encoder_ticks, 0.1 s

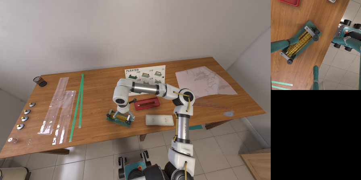R joints 117 27 -88 101 -70 97 89, 453 -1 1025, -1 1 -100, -97 23 1, 98, tips 0 -56 200, 48 28 199, -48 28 199. Torso joints 249. Camera 163 -20 1763, 57 -12 -82, -20 -98 0
3384,2356,1049,3192,1250,3156,3057,98,0,-56,200,48,28,199,-48,28,199,249

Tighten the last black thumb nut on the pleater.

done
